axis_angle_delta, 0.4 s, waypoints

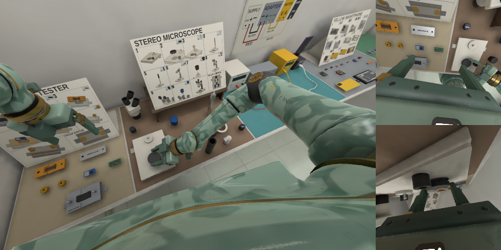R 342 80 43, 12 81 -58, -99 15 1, 57. L 406 276 247, 2 0 -100, 1 -100 0, 110. Base. Camera 133 -19 605, 50 -15 -85, -28 -96 0

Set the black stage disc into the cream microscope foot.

right position: 0.0 0.0 -0.9; gripper: 5.3
left position: 0.0 0.0 0.0
